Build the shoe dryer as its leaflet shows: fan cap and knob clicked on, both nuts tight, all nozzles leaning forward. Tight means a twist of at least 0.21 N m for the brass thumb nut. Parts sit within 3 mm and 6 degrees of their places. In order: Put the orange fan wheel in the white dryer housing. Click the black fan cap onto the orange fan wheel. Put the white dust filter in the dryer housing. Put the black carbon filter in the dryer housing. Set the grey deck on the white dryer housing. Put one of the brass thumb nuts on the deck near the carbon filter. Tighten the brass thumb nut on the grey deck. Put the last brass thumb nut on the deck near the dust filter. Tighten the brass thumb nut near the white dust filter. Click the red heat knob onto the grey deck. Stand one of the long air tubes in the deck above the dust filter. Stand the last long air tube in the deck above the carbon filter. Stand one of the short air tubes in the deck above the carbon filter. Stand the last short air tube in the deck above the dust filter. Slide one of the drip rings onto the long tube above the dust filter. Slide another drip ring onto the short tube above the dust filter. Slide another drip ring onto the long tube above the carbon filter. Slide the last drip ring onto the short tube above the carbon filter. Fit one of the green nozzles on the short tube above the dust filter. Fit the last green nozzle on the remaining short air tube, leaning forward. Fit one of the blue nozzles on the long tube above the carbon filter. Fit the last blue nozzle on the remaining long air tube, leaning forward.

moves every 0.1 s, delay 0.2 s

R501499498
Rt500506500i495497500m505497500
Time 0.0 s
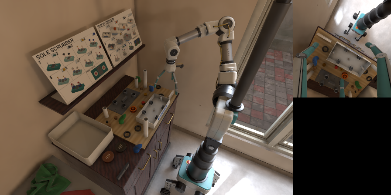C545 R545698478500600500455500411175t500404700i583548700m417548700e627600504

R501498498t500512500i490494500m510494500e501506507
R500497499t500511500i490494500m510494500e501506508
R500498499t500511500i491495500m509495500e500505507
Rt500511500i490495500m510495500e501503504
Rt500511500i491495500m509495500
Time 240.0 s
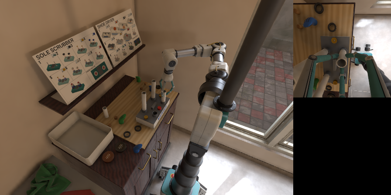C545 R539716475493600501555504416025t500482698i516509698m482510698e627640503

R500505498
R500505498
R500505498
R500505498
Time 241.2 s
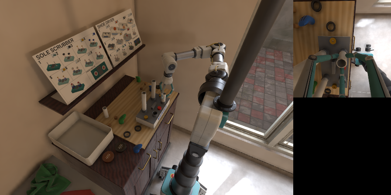C545 R539721475493600501555505416025t500482698i516509698m482510698e627641503

R500499498
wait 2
R501500498t499519494i474485489m528481487
Rt500507498i491495497m510493497
Rt500499500i501500500m500501500
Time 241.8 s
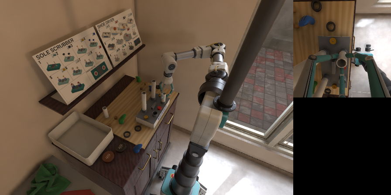C545 R539721475493600501555505416025t500482698i516510698m482510698e627641503

Rt500499500i501501500m499501500
Rt500499500i501501500m499501500
Rt500498500i501501500m499501500
Rt500494500i506503500m495502500
Rt500493500i507504500m494503500
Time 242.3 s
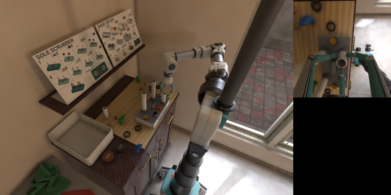C545 R539721475493600501555505416030t500479698i518511699m480512699e627641503

Rt500494501i506503501m496502501
R500497499t500496502i504502501m498502501
R500489498t500498501
R500477498t500499500
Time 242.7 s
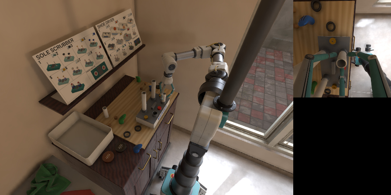C545 R539721475493600501555505416044t500472698i525514699m475514699e627641503

R499463496
R496452492500500501500m499500500
R485448482501500503500
R472449474503500504500
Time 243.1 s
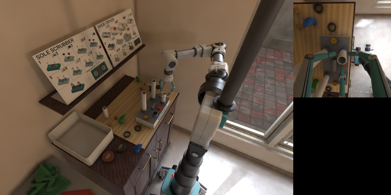C545 R539715475493600501554505416048t500469699i526515700m474515700e627640503

R455457478503500505500
R442467490502501505500
R435481503501501504500e444503506
R432493509501501504500e446504502
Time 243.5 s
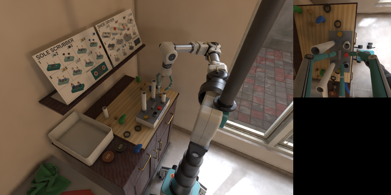C545 R527695468488599504554510416049t500469699i527515700m473515700e608641507

R431504506501501504500e448504499
R430511499502501504500
R431516491502500504500
R432520486503500504500
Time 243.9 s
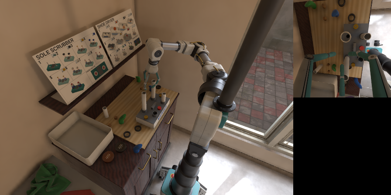C545 R502694471484599504552512416049t500469699i527515700m473515700e586642507

R433522482503500504500
R434523480503500504500
R435524479503500504500
R435525478503500504500
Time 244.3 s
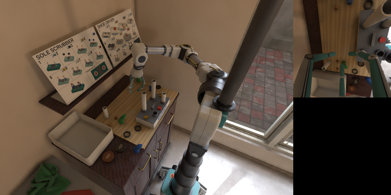C545 R476701466481598507552516416049t500469699i527515700m473515700e564646501

R436526477503500503500
R437527477503499503500
R439526479503499503500
R443525481
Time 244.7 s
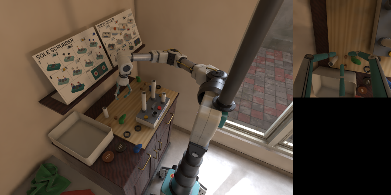C545 R452710459478597510551520417049t500469699i527515700m473515700e544650491

R452522485
R462520489501500502500
R476517493
R487514496
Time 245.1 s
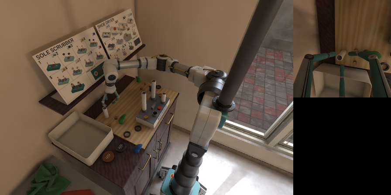C545 R434718453477597512552522417049t500469699i527515700m473515700e532652481

R496508498
hold
R501500499
hold
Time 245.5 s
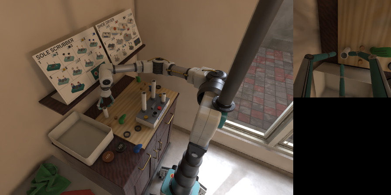C545 R427724452476596512551523417049t500469699i527515700m473515700e528655476

hold
R501506499501499500500
R502513499
R502521499
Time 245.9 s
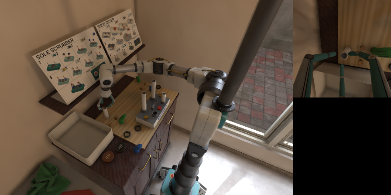C545 R427724452475596512552524418049t500469699i527515700m473515700e528655476

R501524499
R500523499
R501518498t500502500i498498500m503498500
R501513498t500508500i493496500m508496500
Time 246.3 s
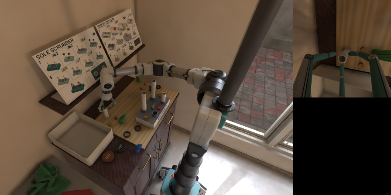C545 R427733452476596513552524418049t500469699i527515700m473515700e529659475

R501509498t500512500i490494500m510494500
Rt500504499i494497498m506497498
Rt500513496i482490494m518490494
R500500499t500523492i471483488m530483487
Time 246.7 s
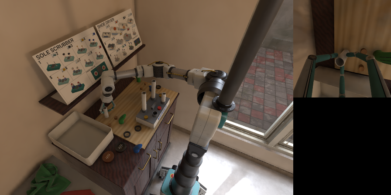C545 R427737452475596513552524418030t500478699i519511699m481510700e529661475

Rt500529489i464480483m537480482
hold
hold
R502490498t500525490m537479482
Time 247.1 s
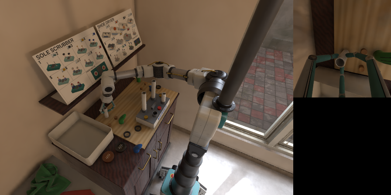C545 R427737452475596512552524418025t500482697i517510698m483510698e529661475

R506481496501499500500
R517470491502494499500
R530464486502488498500
R542462481502483497500
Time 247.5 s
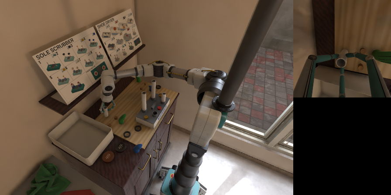C545 R430732451475596513554525420025t500482697i517510698m483510699e530659477

R550464478503479495500
R554466476503477495500
R556468476503476494500
R558472476503475494500
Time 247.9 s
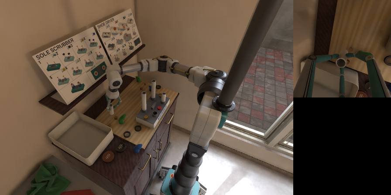C545 R446719444476597511573525436025t500483697i517510698m483510699e538653485

R560475477502475494500e523487518
R562480477502475494500e525489518
R563483478502475494500e525490517
R565487480502473494500e527492517
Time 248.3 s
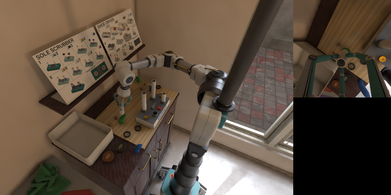C545 R465711437479597507588523459025t500483697i517510698m483510699e544649491

R565490483501472494500t500524492i464480483m538480482
R564493491499471495500
R562496499498470495500
R557499509496469496500
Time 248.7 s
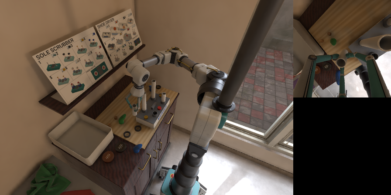C545 R488707431482598503598518491025t500483697i517510698m483510699e553646497

R552502517495469497500
R545503521494471498500
R539504522495474499500
R531505519495478499500
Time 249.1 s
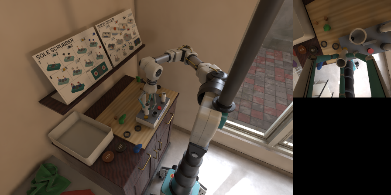C545 R511707435487599491594515532025t500482697i517510698m483510699e579647506

R524507515496483500500
R516509509497489499500
R508509504499494500500
R503506500i463481483
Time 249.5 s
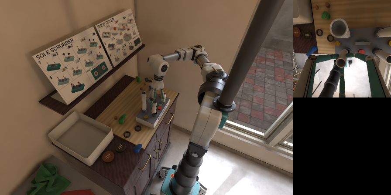C545 R520709441490598484585517550025t500482697i517510698m483510699e594647507

R500503499
hold
hold
R501499498
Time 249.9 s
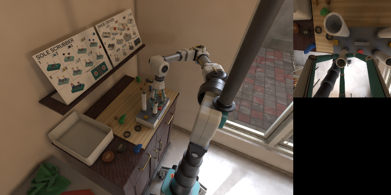C545 R521712442491598483583517553025t500482697i517510698m483510699e597648507

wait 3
R499501498501500498500
R499503498502500497500
R498504498
R499504498
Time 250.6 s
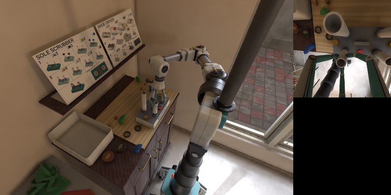C545 R521712442492598484583516553025t500482697i517510698m483510699e596648507

R501504498
R501505498
R501505498
R500506499
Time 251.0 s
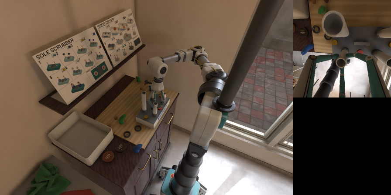C545 R521714442493599485583514553025t500482697i517510698m483510699e595649507

R500505498t500523492i462481482m539481481
R500505498e505498500
R500505498
R500505498
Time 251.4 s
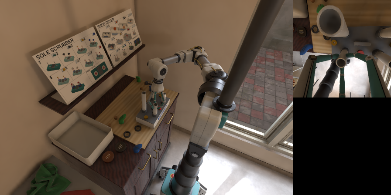C545 R521716442493599485583514553025t500482697i517510698m483510699e595650507

R501505499
R501505499
R501505498
R500506498
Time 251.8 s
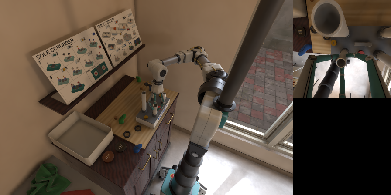C545 R521719442493599485583514553025t500482697i517510698m483510699e595650507

R500506498
R500505498
hold
R501499498
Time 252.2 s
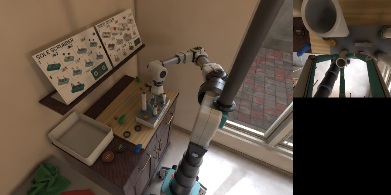C545 R521721442493599485583514553025t500482697i517510698m483510699e595650507

hold
hold
hold
hold
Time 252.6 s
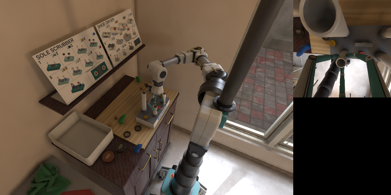C545 R521721442493599485583514553025t500482697i517510698m483510698e595651507

Ri462482482
Rt500515495i474488490m526487489
Rt500504499i494497498m506497498
R500500498t500499500i501500500m499500500
Rt500499500i501500500m499501500
Rt500498500i501501500m499501500
Rt500498500i501501500m499501500
Rt500493500i505503500m494503500
Rt500493501i505503500
Rt500494502i504502501
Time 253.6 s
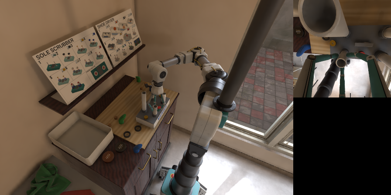C545 R521721441493599485583514553032t500479697i520512699m480512699e595651507

hold
R501492499
R501482499t500498500i502501500m498501500
R499467497t500492500i507504500m493504501
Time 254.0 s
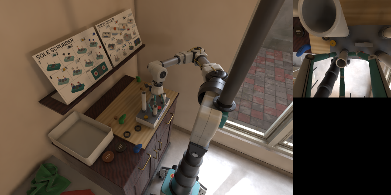C545 R521721441493599485583514553045t500471699i525515700m475515699e595650507

R497456493501498500500t500491500i508504500m492504501
R488466477505493501500
R478488459509487502500m498501500
R469516452511482502500e421509484
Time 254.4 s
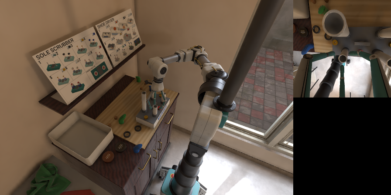C545 R520710441493599485583514555062t500463699i532518700m468519700e590647507

R465534456510481500500
R463545470507481499500
R460549481505481498500
R459549491503482497500
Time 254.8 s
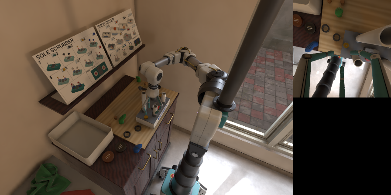C545 R509716426494600496569507572064t500462699i533519700m467519700e561652499

R462547496503484497500
R470542498502487498500
R478535499501490499500
R487526499
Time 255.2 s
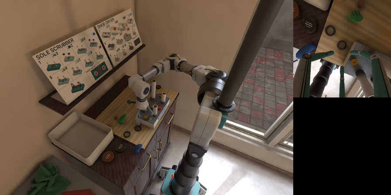C545 R496732423499600499554501584064t500462699i533519700m467519700e551658493

R494518499500497501500
R498511499
hold
hold
